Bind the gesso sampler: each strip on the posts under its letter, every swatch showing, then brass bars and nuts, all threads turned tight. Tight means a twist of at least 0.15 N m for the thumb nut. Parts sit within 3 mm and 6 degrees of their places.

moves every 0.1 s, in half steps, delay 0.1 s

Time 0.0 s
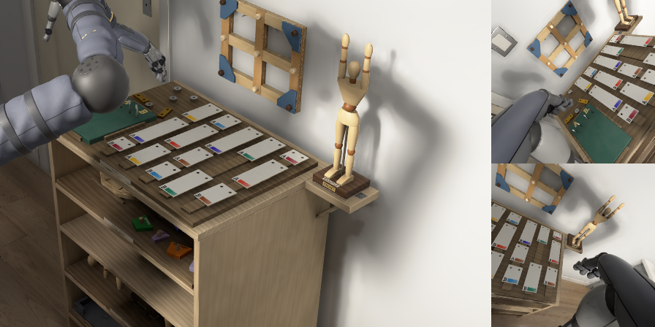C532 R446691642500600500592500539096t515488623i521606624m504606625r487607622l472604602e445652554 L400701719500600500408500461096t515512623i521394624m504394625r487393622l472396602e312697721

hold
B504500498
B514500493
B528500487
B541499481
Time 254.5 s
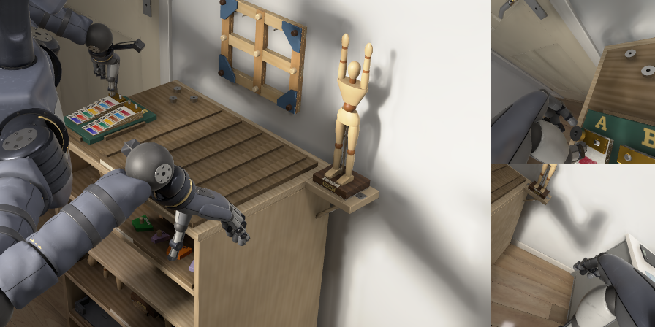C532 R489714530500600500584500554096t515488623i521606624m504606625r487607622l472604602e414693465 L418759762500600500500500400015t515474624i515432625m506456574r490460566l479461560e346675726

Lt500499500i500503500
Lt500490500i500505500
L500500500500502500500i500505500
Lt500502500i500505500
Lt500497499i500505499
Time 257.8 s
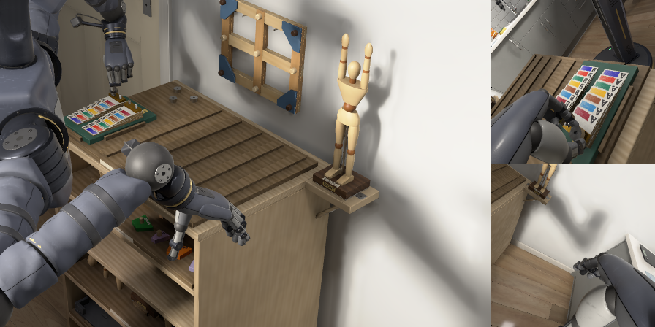C532 R489714530500600500584500554096t515488623i521606624m504606625r487607622l472604602e414693465 L418759761500600500479500598008t516469624i517439625m506455563r490457556l478458551e390660735

hold
L500496500
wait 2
Lt501486496i501513496
L499496498500492500500t500496499i500504499
L501496498500452500500t500501500i500499500
L502498499500412500500t500502500i501498500
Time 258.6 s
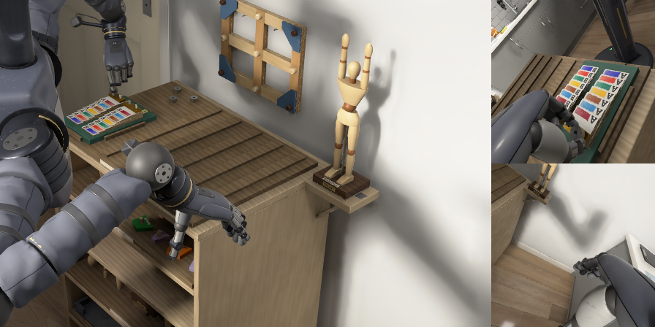C532 R489714530500600500584500554096t515488623i521606624m504606625r487607622l472604602e414693465 L418759761500600500464500593011t515471624i516438625m506455563r490457556l478458551e388658735

L500498500500394500500t500502500i500497500
L498498501500390500500e472450475
L498500501502388499500i500499500
L501500502502388499500i500499500m500500501
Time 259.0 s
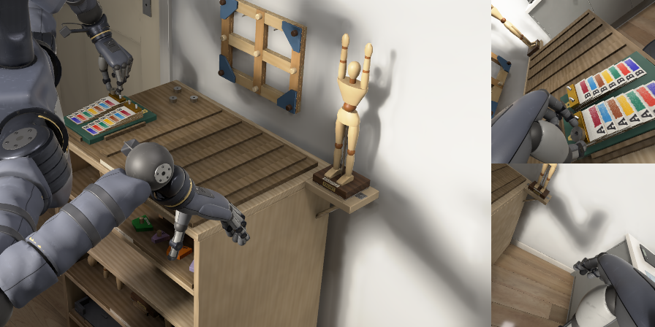C532 R489714530500600500584500554096t515488623i521606624m504606625r487607622l472604602e414693465 L418759762500600500407500538014t515473624i516435625m506455563r490457556l478458551e381648730

L501498502500390500500m500501504r500501502l500501501
L498498501500396500500
L496500499500426500500m500501503r500500503l500501501
L498500499500458500500i499499500m500501505r500500504l501501505
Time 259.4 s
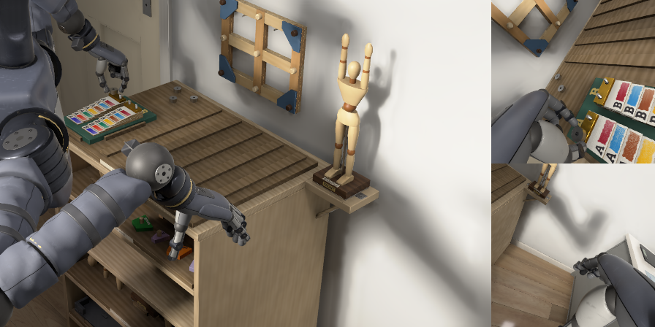C532 R489714530500600500584500554096t515488623i521606624m504606625r487607622l472604602e414693465 L418758762500600500404500470014t515474624i516434625m506456566r490458558l478459552e369643724

L501500502502474501500m500500506r500501504l501501505e464510492
L501502502502478501500i499499500m500500502r500500503l501501503
L498500501500476500500m500500502r500500502l500500502
L500498500500476500500m500500502r500500502l500500502
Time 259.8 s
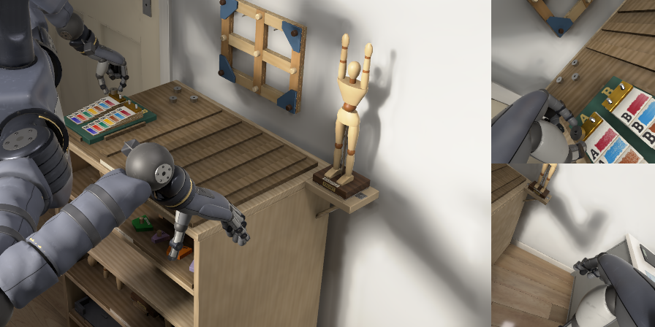C532 R489714530500600500584500554096t515488623i521606624m504606625r487607622l472604602e414693465 L418759762500600500413500451014t515474624i516433625m506456571r490458562l479461556e357648722

L500500500500476500500e417566487
L502500499500476500500m500500502r500500502l500500502
L502500499500470500500
L502500499500450500500r500501501e463556494
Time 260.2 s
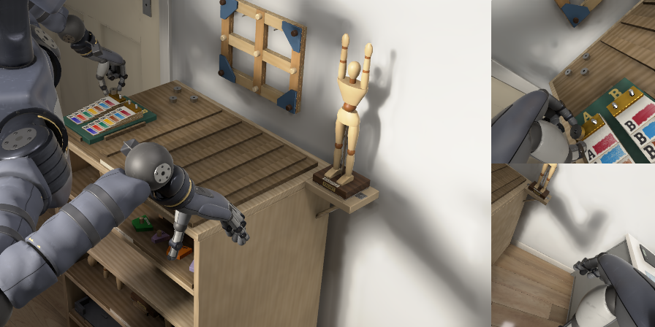C532 R489714530500600500584500554096t515488623i521606624m504606625r487607622l472604602e414693465 L418759762500600500424500435014t515474624i515433625m506457573r490458564l478461559e342661719

L501498502500430500500r500501501l501500501
L501498502501414502500
L500500500501400502500r500501501
L500500500502412501500
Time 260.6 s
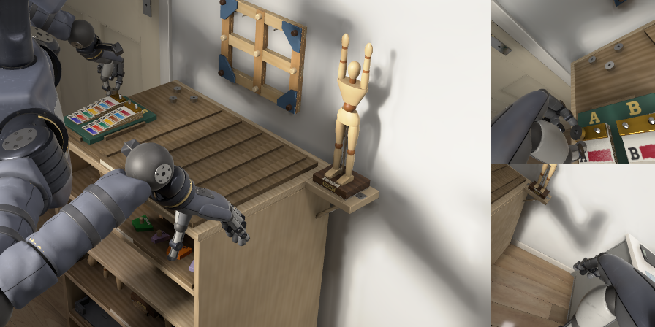C532 R488714529500600500584500554096t515488623i521606624m504606625r487607622l472604602e414693465 L418759761500600499470499405014t515474624i515433625m506457574r490459566l479461560e342673723

L500498500502454501500
hold
hold
hold
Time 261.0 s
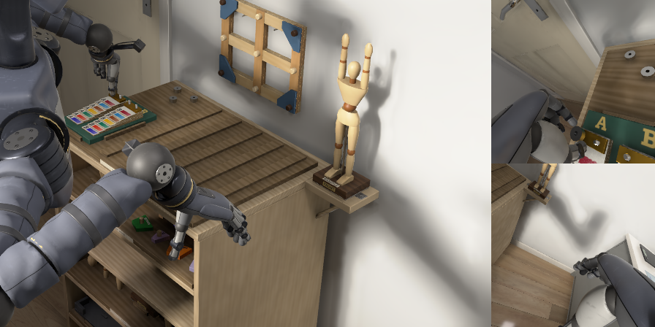C532 R489714530500600500584500554096t515488623i521606624m504606625r487607622l472604602e414693465 L418758762500600501500501400014t515474624i515433625m506457574r490460566l479461560e345675725

hold
hold
L501504502
hold
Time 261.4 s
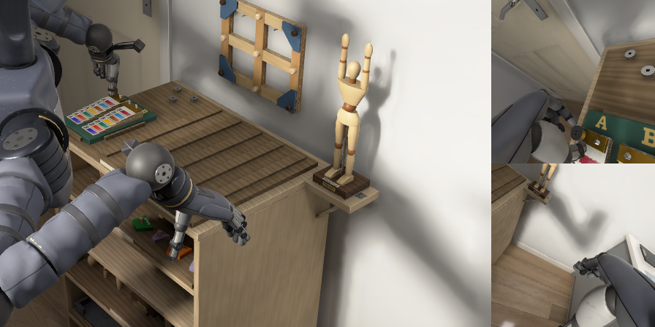C532 R489714530500600500584500554096t515488623i521606624m504606625r487607622l472604602e414693465 L418758762500600501500501400014t515474624i515433625m506457574r490460566l479461560e346675726

L500502500
hold
hold
Lt500496500i500505500
hold
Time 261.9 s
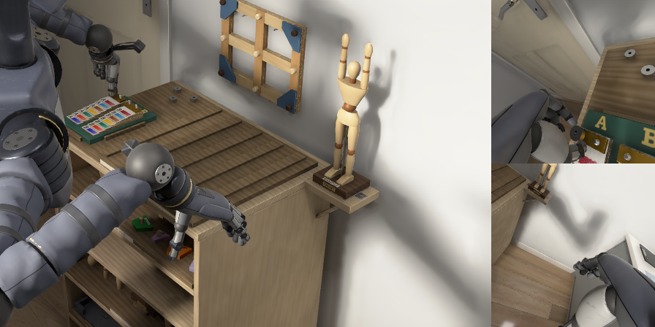C532 R489714530500600500584500554096t515488623i521606624m504606625r487607622l472604602e414693465 L418759762500600501500501400013t515473624i515434626m506457574r490460566l479461560e346675726

Lt500496500i500505500
L500500500499502498500t499501500i500505500
Lt500496499i500505499l500500499
L500500500500508500500t501488497i502512496m500500498r500500497l500500497
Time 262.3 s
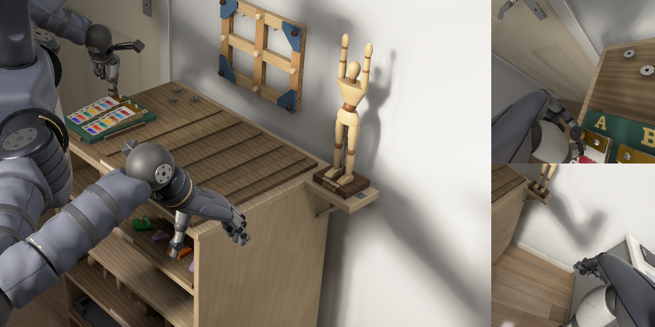C532 R489714530500600500584500554096t515488623i521606624m504606625r487607622l472604602e414693465 L418759762501600500499500400009t515471624i515438626m506457574r490460566l479461560e345675725

L500500500499546502500t502480494i503518493m500500497
L502500499498586501500i503518493m500500497r500500497l501500497
L500500500500594500500t502479493i503519493m500500497r500500497l501499498
L499500498499584498500m500500497r500500497l501499498
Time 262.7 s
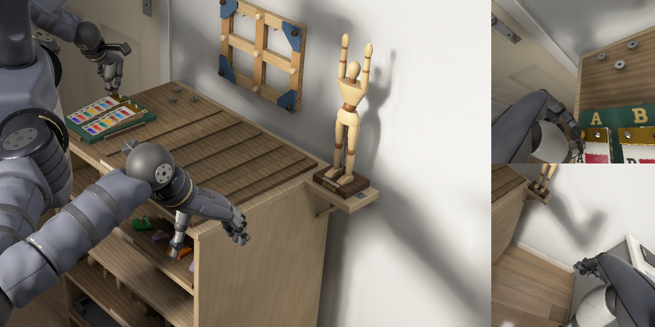C532 R489714530500600500584500554096t515488623i521606624m504606625r487607622l472604602e414693465 L418759762499600500451499413007t515469624i515439625m507457570r490460562l479460556e341668720

L500500500499574498500t502480494m500500497r500500497l500500498
L500500500501554498500t502481494m500500497r500500497l500500498
L500498500502536499500
L501498502500528500500m500500497r500499498l500499498
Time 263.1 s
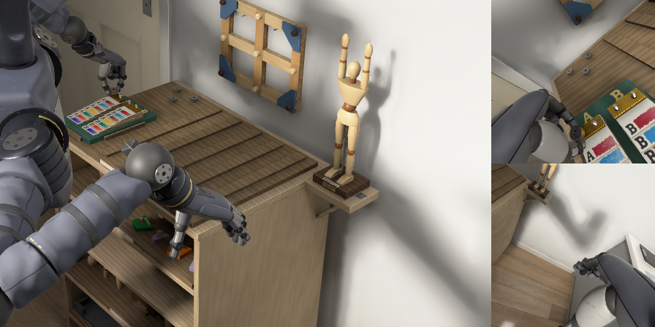C532 R489714530500600500584500554096t515488623i521606624m504606625r487607622l472604602e414693465 L418759762500600500419500441007t516469624i515438625m507456567r491460559l479460554e348655721

L501500502500526500500
L502500501500526500500
L502500499499526498500t500481493m500499498r499499499l500499499
L500500500499526498500e546486507
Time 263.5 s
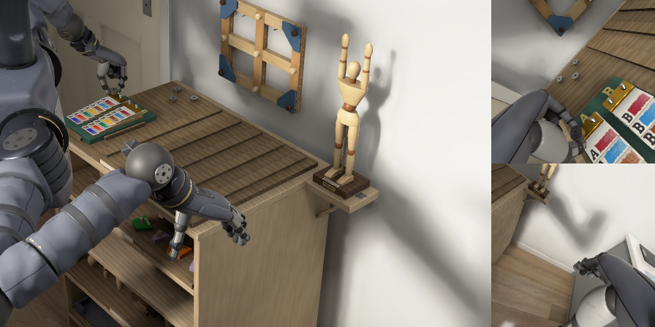C532 R489714529500600500584500554096t515488623i521606624m504606625r487607622l472604602e414693465 L418759762500600500409500458007t516470624i515439625m507456564r490459558l479459552e366644724

L500500500500530500500
L502498501500558500500r500499499l500500499
L504498501500590500500
L502500499500606500500
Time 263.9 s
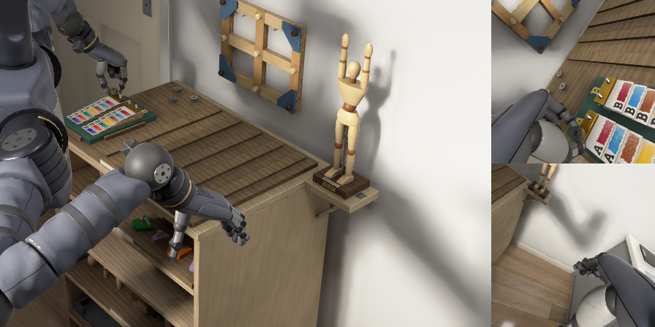C532 R489714530500600500584500554096t515488623i521606624m504606625r487607622l472604602e414693465 L419759762500600501401500511008t516470624i515439625m507455563r490458556l478458551e377645727

L499500498498610501500
L499500498498612501500
L499500498500612500500
L499500498500610500500
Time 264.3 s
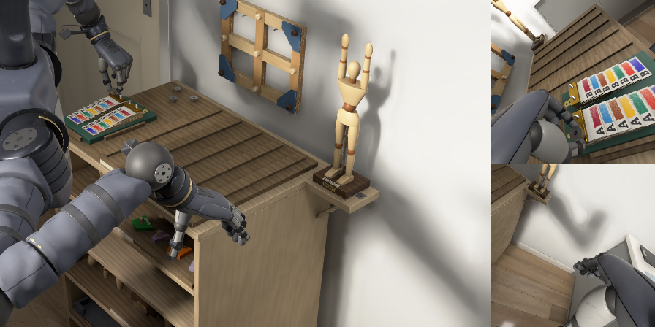C532 R489714530500600500584500554096t515488623i521606624m504606625r487607622l472604602e414693465 L418759761500600500442500582008t515470624i515439625m507455563r490458556l478458551e385655733

L500500500500604500500e536538516
L500498500500568500500
hold
hold
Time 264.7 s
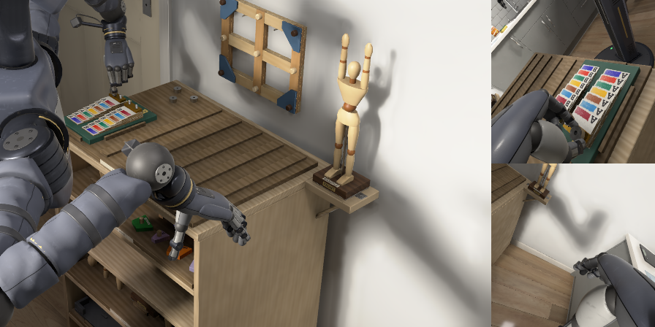C532 R489714530500600500584500554096t515488623i521606624m504606625r487607622l472604602e414693465 L418759761500600500479500598008t515470624i515439625m507455563r490458556l478458551e390660735

L500500500500500500500
hold
hold
hold
hold
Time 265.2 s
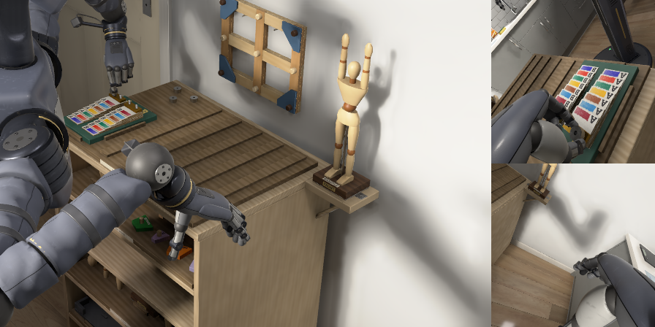C532 R489714530500600500584500554096t515488623i521606624m504606625r487607622l472604602e414693465 L418759761500600500479500598008t515470624i515439625m507455563r490458556l478458551e390660735

L498498501
hold
hold
Lt501484495i503516494r500499500
L500498500500492500500t500494498i501506498
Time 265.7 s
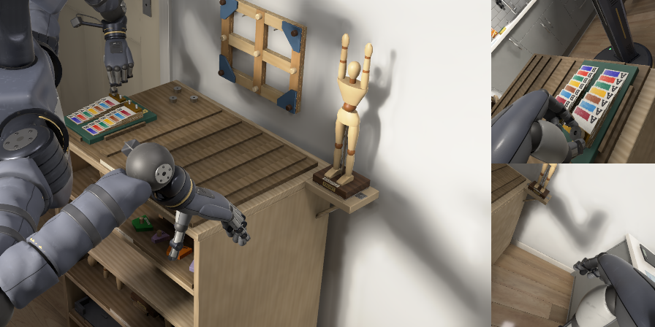C532 R489714530500600500584500554096t515488623i521606624m504606625r487607622l472604602e414693465 L418759761500600500478500598008t515470624i515439625m507455563r490457556l478458551e390660735

L500498500500452500500t500501500i500499500r500501500
L500498500500412500500t500502500i499498500r500501500
L500498500500394500500t501503500i500497500
L500498500500390500500t501503500i500497500
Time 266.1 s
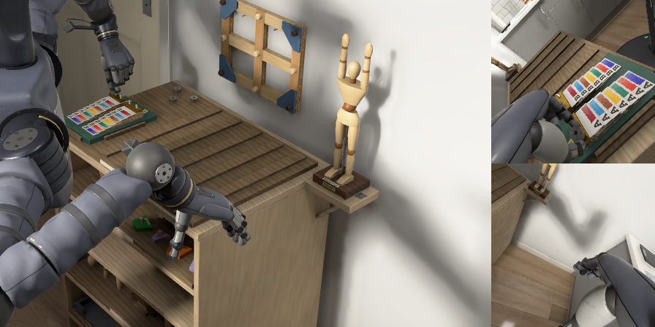C532 R489714530500600500584500554096t515488623i521606624m504606625r487607622l472604602e414693465 L418759762500600500431500572012t514472624i515436626m507455563r490458556l478458551e384654733

L500498500502388499500e471450473
L499500502502390499500i500498500m500501503r500501502l500501501
L499500502502390499500m500500506r500503503l501502505
L499500502501396498500m500500506r500501506l500501504
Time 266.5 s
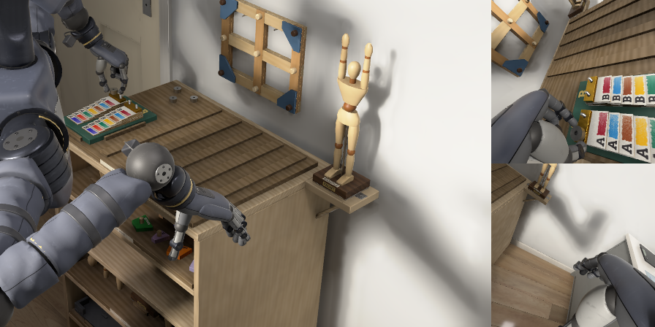C532 R489714530500600500584500554096t515488623i521606624m504606625r487607622l472604602e414693465 L418759762500600500401500486015t515474624i515433626m507456567r490460559l478460554e376645727

L498498499500426500500l501502504
L498500499500458500500m499499503r500500503l500501504
L501500502501472502500m499500502r500500502l501501504e462510492
L502500501501476502500m500500502r500500502
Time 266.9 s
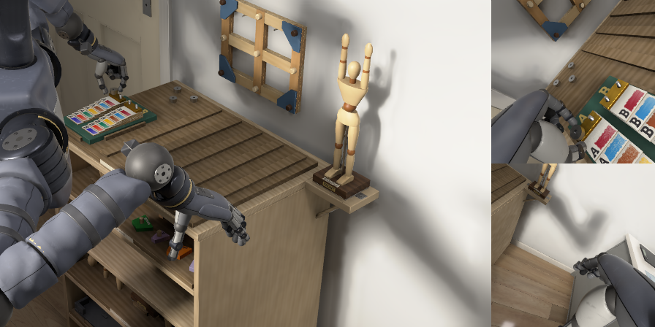C532 R489714530500600500584500554096t515488623i521606624m504606625r487607622l472604602e414693465 L418759762500600500410500456015t515474624i515433626m506455571r490460563l479461558e364645723

L499498502500476500500m500500502r500500502
L498500501500476500500m500500502r500500502
L499500498500476500500
L502500499500476500500m500500501
